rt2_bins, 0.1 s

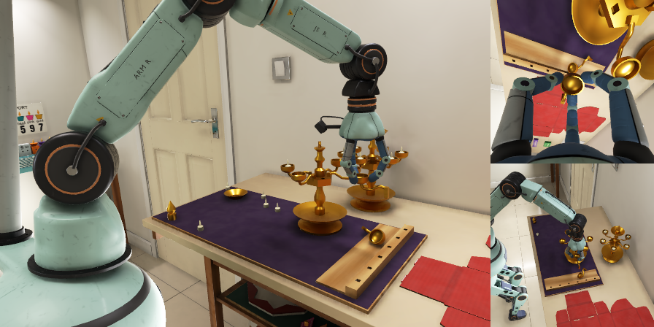R 440 -328 183, 2 -1 -100, 96 -27 2, 32, tips 0 -24 146, 21 11 146, -21 12 145. Base. Camera -299 -571 418, 76 60 -25, 60 -79 -6

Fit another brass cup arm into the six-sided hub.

0 135 142 143 129 124 116 225 128 128 128 128 128 128 128 128 128 128 128 128
